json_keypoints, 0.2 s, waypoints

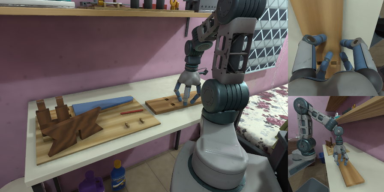R 174 -415 39, 0 -2 -100, 6 100 -2, 61, tips 0 -50 163, 30 0 160, 0 31 161, -28 0 160. Base. Camera 173 399 447, 24 -86 -45, -96 -29 3
{"arm": {"points": [174.3, -412.0, 158.6, 171.4, -455.4, 39.6, 176.5, -374.2, 37.7], "thumb": [0.0, -49.8, 162.5], "index": [29.6, 0.0, 160.4], "middle": [0.0, 30.6, 161.0], "ring": [-28.3, 0.0, 160.4]}, "base": [0.0, 0.0, 0.000]}

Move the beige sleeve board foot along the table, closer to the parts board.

{"arm": {"points": [175.0, -414.0, 157.4, 171.5, -456.2, 37.7, 176.8, -372.9, 37.2], "thumb": [0.0, -52.3, 163.1], "index": [32.9, 0.0, 161.4], "middle": [0.0, 33.2, 161.4], "ring": [-33.2, 0.0, 161.8]}}
